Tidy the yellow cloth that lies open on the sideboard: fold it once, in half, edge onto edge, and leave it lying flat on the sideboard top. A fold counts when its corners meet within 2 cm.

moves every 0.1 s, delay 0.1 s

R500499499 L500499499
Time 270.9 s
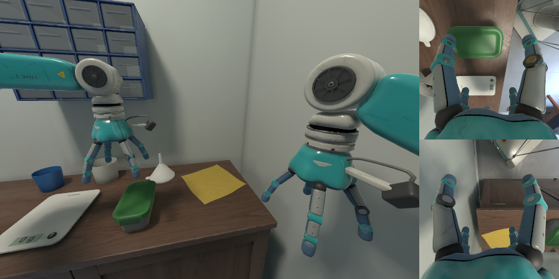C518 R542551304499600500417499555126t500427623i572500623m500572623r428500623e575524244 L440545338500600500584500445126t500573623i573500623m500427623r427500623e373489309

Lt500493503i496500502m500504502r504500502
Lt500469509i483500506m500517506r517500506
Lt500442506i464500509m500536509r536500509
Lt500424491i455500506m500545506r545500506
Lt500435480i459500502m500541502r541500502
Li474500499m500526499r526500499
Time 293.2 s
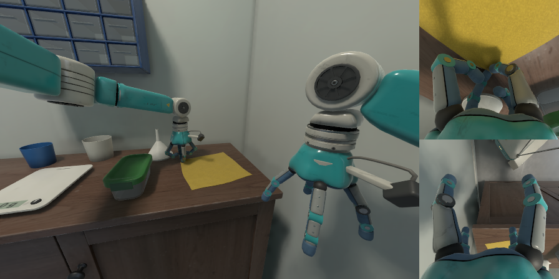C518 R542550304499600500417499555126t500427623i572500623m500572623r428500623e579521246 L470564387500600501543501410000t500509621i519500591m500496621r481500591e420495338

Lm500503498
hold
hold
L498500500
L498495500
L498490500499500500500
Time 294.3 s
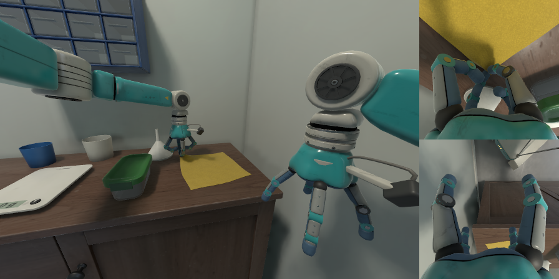C518 R542550304499600500417499555126t500427623i572500623m500572623r428500623e579521246 L470558387500600500543500410000t500506622i519500591m500493622r481500591e419492338

hold
hold
L502491492
L505483485
L507480478500501500500
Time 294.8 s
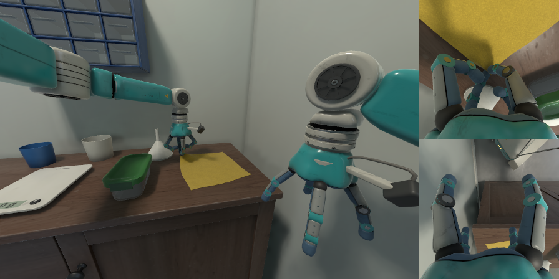C518 R542550304499600500417499555126t500427623i572500623m500572623r428500623e579521246 L471556385500600500543500410000t500506622i519500591m500493622r481500591e418491338

L510483473
L512487468500501500500
L513490464500502500500
L513495463
L513499463499501499500
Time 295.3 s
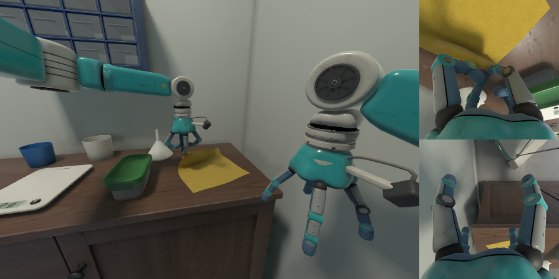C518 R542550304499600500417499555126t500427623i572500623m500572623r428500623e579521246 L477549369499600501540501409000t500506622i519500591m500493622r481500591e413487337

L513503463499502499500
L513507464
L512511467500501500500
L511514471500501500500
L508517477
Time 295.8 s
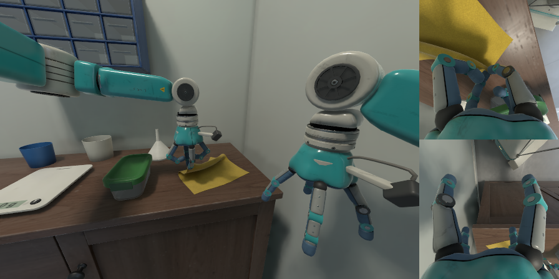C518 R542550304499600500417499555126t500427623i572500623m500572623r428500623e579521246 L484553350500600500538500408000t500506622i519500591m500493622r481500591e413490337

L505517483500501500500
L503515489
L502512493
L501507496
hold
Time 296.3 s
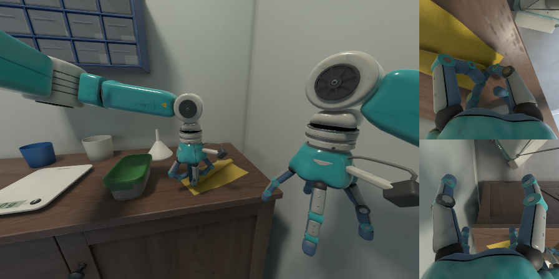C518 R542550304499600500417499555126t500427623i572500623m500572623r428500623e579521246 L486562343499600500537500407000t500506622i519500591m500493622r481500591e416495336

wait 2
L499498500t500513502m500497501
hold
Lt500513501
Lt500513500
hold
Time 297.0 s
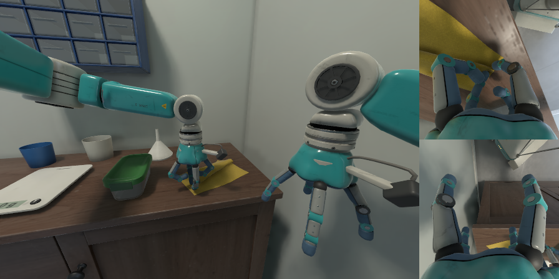C518 R542550304499600500417499555126t500427623i572500623m500572623r428500623e579521246 L486562343500600500537500407013t500518623i519500591m500491623r481500591e416496336

Lt500505498
Lt500499497
hold
hold
L499499500500495500500
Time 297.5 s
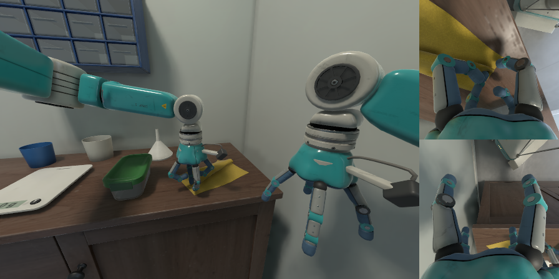C518 R542550304499600500417499555126t500427623i572500623m500572623r428500623e579521246 L486562343500600500537500407020t500524620i519500591m500490623r481500591e416496336

L499499501500490500500
L499499501500489500500t500501501
L499500501500489500500
L499501500
L500502499500498500500
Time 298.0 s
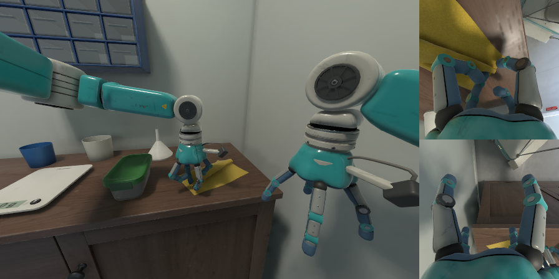C518 R542550304499600500417499555126t500427623i572500623m500572623r428500623e579521246 L486562344499600500552500415021t500525621i519500591m500490623r481500591e415496336

hold
hold
hold
Lt500488502m500508496
hold
Lt500486500
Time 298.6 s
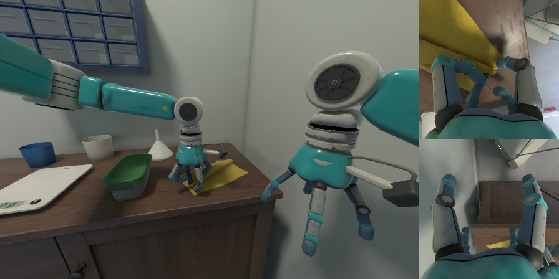C518 R542550304499600500417499555126t500427623i572500623m500572623r428500623e579521246 L486563344499600500553500415017t500522622i519500591m500491623r481500591e416497336

Lt500484496
hold
hold
hold
Lm500503499
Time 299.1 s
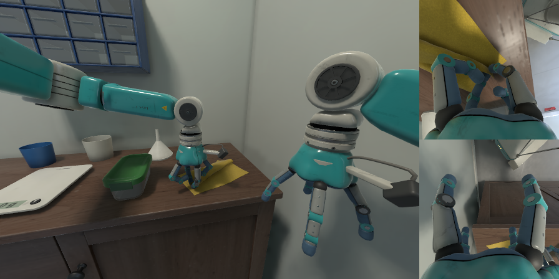C518 R542550304499600500417499555126t500427623i572500623m500572623r428500623e579521246 L486563344499600500553500415000t500508623i519500591m500495621r481500591e416497336

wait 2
L498491501
L497484503
L496478505
L497476504
L500478498
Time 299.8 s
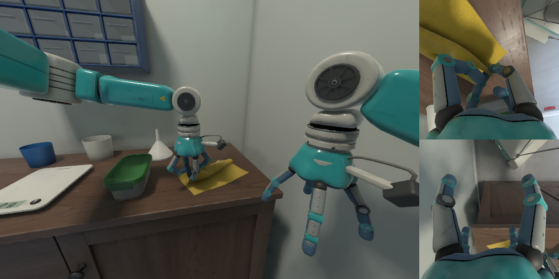C518 R542550304499600500417499555126t500427623i572500623m500572623r428500623e579521246 L485556346500600500553500415000t500507623i519500591m500495621r481500591e414494336

L503485492
L505500490
L506514488
L505519490
L504517493
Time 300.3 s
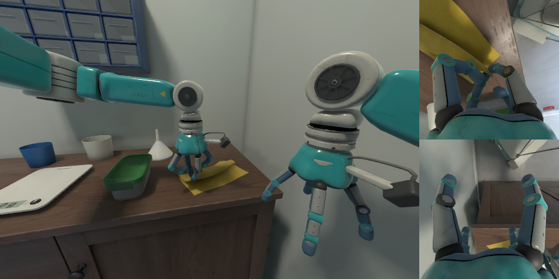C518 R542550304499600500417499555126t500427623i572500623m500572623r428500623e579521246 L487556341499600500553500415000t500507623i519500591m500495621r481500591e415493337

L502513495
L501510496
L500505498
hold
hold
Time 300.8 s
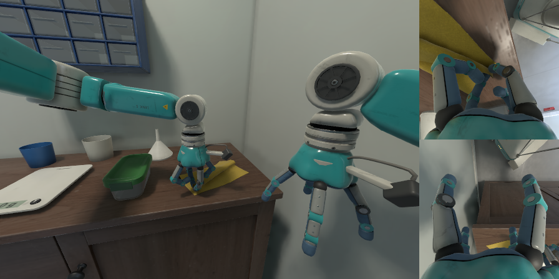C518 R542550304499600500417499555126t500427623i572500623m500572623r428500623e579521246 L488562339499600500553500415000t500507623i519500591m500495621r481500591e417497336

hold
Lt500495496m500500501
Lt500513501m500495502
hold
Lt500513501
Lt500511500
Lt500506499
Lt500502498
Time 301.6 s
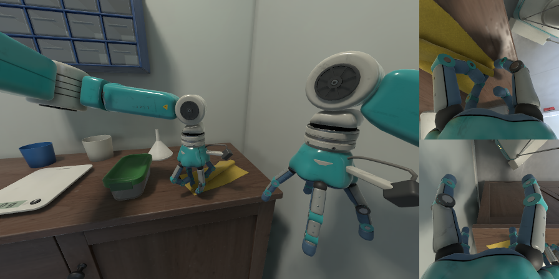C518 R542550304499600500417499555126t500427623i572500623m500572623r428500623e579521246 L488562339499600500553500415018t500522624i519500591m500490623r481500591e417497336

Lt500498497
hold
L500499499
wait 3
L500488501
L502478504500499500500
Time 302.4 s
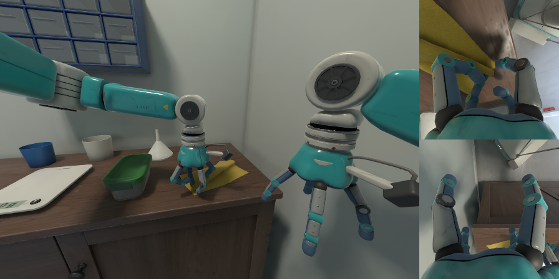C518 R542550304499600500417499555126t500427623i572500623m500572623r428500623e579521246 L488562339499600500553500415019t500523620i519500591m500490623r481500591e417497336

L506474511501493499500
L509475517502486499500
L513479525502483499500
L517484532501482499500
L520490539502481499500
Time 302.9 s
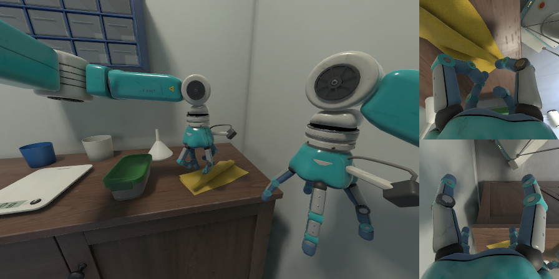C518 R542550304499600500417499555126t500427623i572500623m500572623r428500623e579521246 L492550347501600502567501426019t500523620i519500591m500490623r481500591e420492338

L522494543502482499500
L523497544502484499500
L522500543502486499500
L519502538502488499500
L516502531502490499500
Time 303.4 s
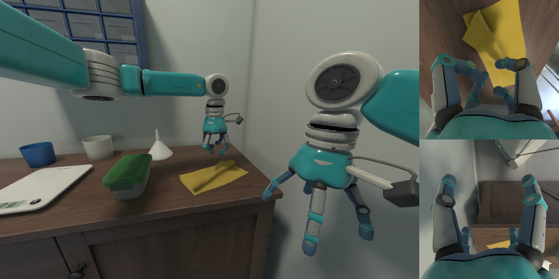C518 R542550304499600500417499555126t500427623i572500623m500572623r428500623e579521246 L504548370502600504587501451019t500523620i519500591m500490623r481500591e437492340

L512501524502493499500
L508501517502495499500
L504500509
L501499503500499500500
hold
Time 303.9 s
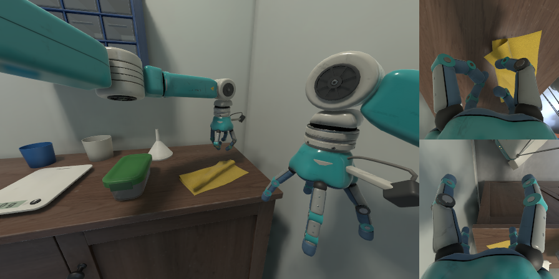C518 R542550304499600500417499555126t500427623i572500623m500572623r428500623e579521246 L510549383502600506592500462019t500523620i519500591m500490623r481500591e449492338

L500498500
hold
hold
L497512500500507498500
L494526500499513497500
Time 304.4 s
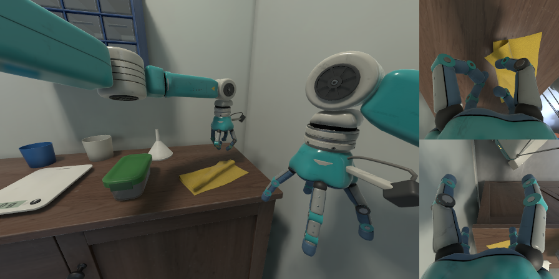C518 R542550304499600500417499555126t500427623i572500623m500572623r428500623e579521246 L511550383503600506592500461019t500523620i519500591m500490623r481500591e450492338

L494530500499511497500
L498525500500506498500
L500519499
L500513499
L499506499
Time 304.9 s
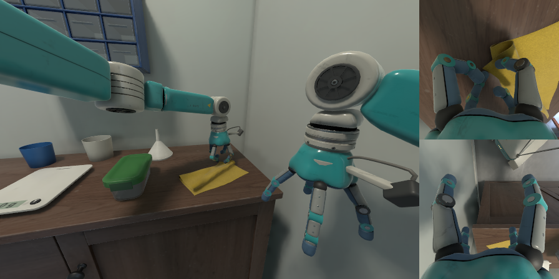C518 R542550304499600500417499555126t500427623i572500623m500572623r428500623e579521246 L509564383507600505586496449019t500523620i519500591m500490623r481500591e449499337

L499503499
L500503499m500497503
Lm500496503
hold
L500504499m500494504
L500505499m500493504
Lm500492504
Lm500490505
Lm500488505
Lm500487505
Lt500490500m500493504
L500505499t500489502m500505499
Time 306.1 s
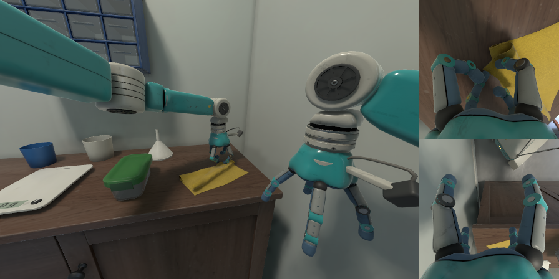C518 R542550304499600500417499555126t500427623i572500623m500572623r428500623e579521246 L509564384507600505586497449017t500522620i519500591m500491622r481500591e450499337

Lt500488502m500510497
Lt500486498m500510497
Lt500489498m500510495
Lm500505497
Lm500504497
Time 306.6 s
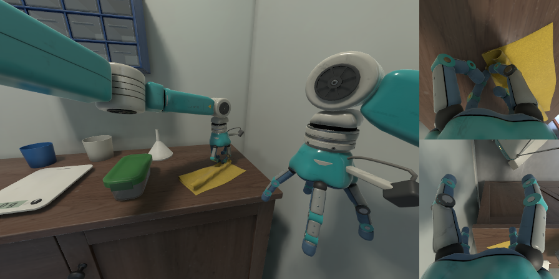C518 R542550304499600500417499555126t500427623i572500623m500572623r428500623e579521246 L510564384508600505586496449000t500508622i519500591m500494623r481500591e450499337

Lm500504497
Lt500493496
Lm500509495
Lm500513492
Lm500514492
hold
Lm500508496
L497500499m500506497
L497494498500499502500m500505498
L499489497501500502500
L501484497501500502500t500494497
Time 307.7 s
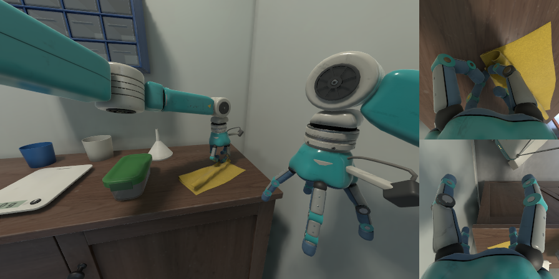C518 R542551304499600500417499555126t500427623i572500623m500572623r428500623e579521246 L509563383506600505586497449000t500506621i519500591m500492622r481500591e449499337

L501484497501500502500
L500486497
L500490498501500501500
hold
hold
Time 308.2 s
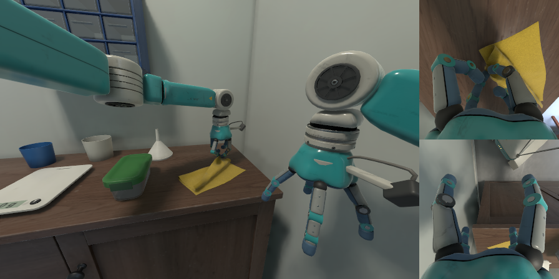C518 R542550304499600500417499555126t500427623i572500623m500572623r428500623e579521246 L510557382504600507586500449000t500506622i519500591m500492623r481500591e448495338

hold
L500498498
L507494494499504500500
L514491489499508500500
L521492484499512501500
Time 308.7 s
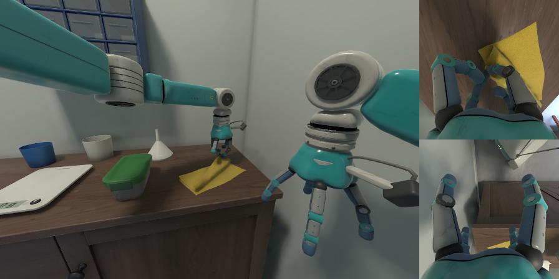C518 R542550304499600500417499555126t500427623i572500623m500572623r428500623e579521246 L511556381503600506585500447000t500506622i519500591m500492623r481500591e449495338

L525496481499515501500
L526501480500516501500
L525506481500515501500
L521510485499513501500
L516512488499510501500
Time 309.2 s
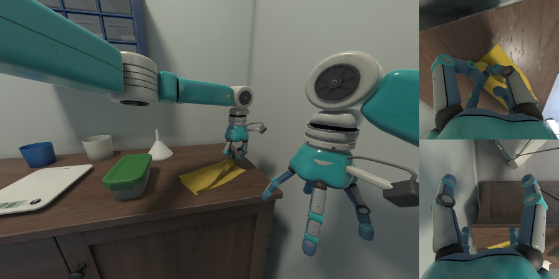C518 R542550304499600500417499555126t500427623i572500623m500572623r428500623e579521246 L524556372503600504568501426000t500506622i519500591m500492623r481500591e459495335

L510512492
L505510495
L501505497
L500501498
hold
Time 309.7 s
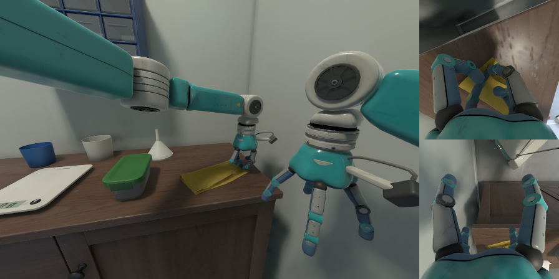C518 R542550304499600500417499555126t500427623i572500623m500572623r428500623e579521246 L529562368502600503561501421000t500506622i519500591m500492623r481500591e465497333

hold
hold
Lt500513502m500498500
hold
Lt500513501
Lt500513500
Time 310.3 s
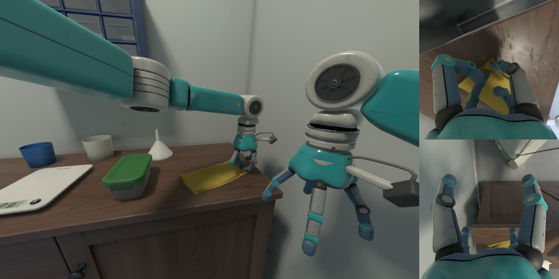C518 R542550304499600500417499555126t500427623i572500623m500572623r428500623e579521246 L529562368502600503561501421012t500516623i519500591m500491622r481500591e465498333

Lt500513499
Lt500513499
Lt500512498
hold
hold
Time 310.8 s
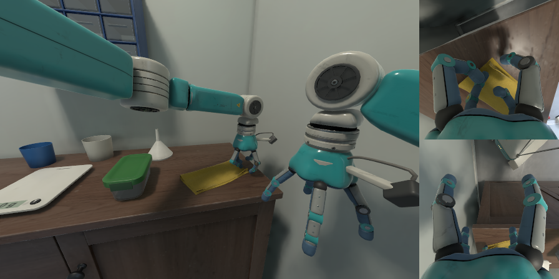C518 R542550304499600500417499555126t500427623i572500623m500572623r428500623e579521246 L529562368502600503561501421031t500535622i519500591m500490623r481500591e465498333

L502498498497503497500
L504498496495505494500t500501500
L504498495494505493500t500502501
L505498494494505493500
L505500493496503495500t500503501
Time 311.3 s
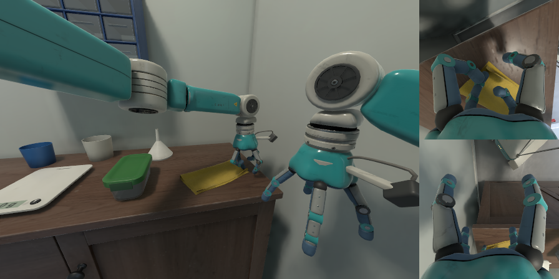C518 R542550304499600500417499555126t500427623i572500623m500572623r428500623e579521246 L531562366511599495555490417035t500539622i519500591m500490623r481500591e464498333

L504501493t500503501
L503501494t500503501
L502502495
hold
L500498498
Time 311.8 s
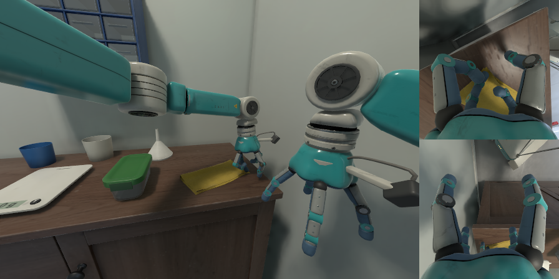C518 R542550304499600500417499555126t500427623i572500623m500572623r428500623e579521246 L533563363513599493553487417039t500543623i519500591m500490623r481500591e463500332

L500490499
L499481499
L497473497
L495469495
L493464493
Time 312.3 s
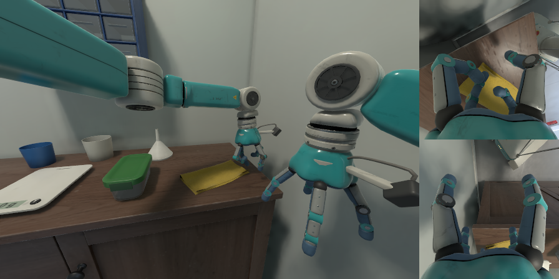C518 R542550304499600500417499555126t500427623i572500623m500572623r428500623e579521246 L533555362513599493553487417039t500543623i519500591m500490623r481500591e461497334

L491462491
L490465490
L491472491
L495484494
L498494497
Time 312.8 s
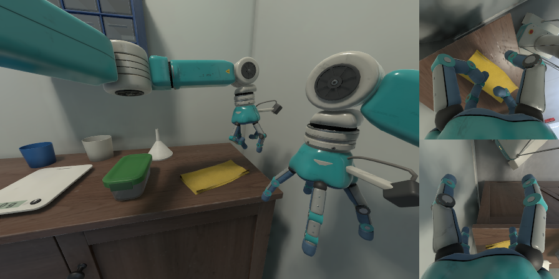C518 R542550304499600500417499555126t500427623i572500623m500572623r428500623e579521246 L528538358513599493553487416039t500543623i519500591m500490623r481500591e453489338

hold
hold
hold
hold
hold
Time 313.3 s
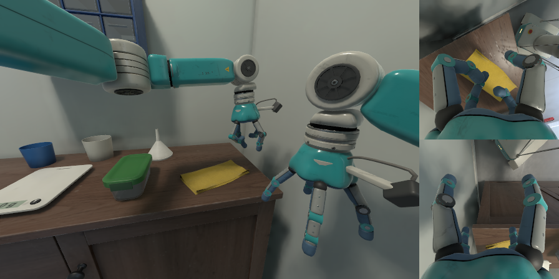C518 R542550304499600500417499555126t500427623i572500623m500572623r428500623e579521246 L528538358513599493553487417039t500543623i519500591m500490623r481500591e453489338

hold
hold
hold
hold
hold
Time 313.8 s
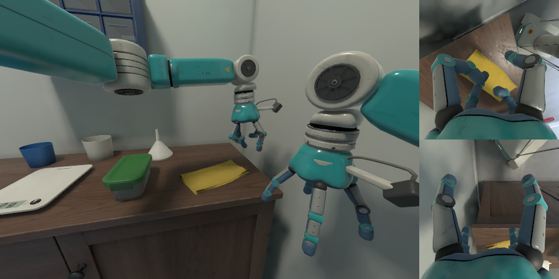C518 R542550304499600500417499555126t500427623i572500623m500572623r428500623e579521246 L528538358513599493553487417039t500543623i519500591m500490623r481500591e453489338

done
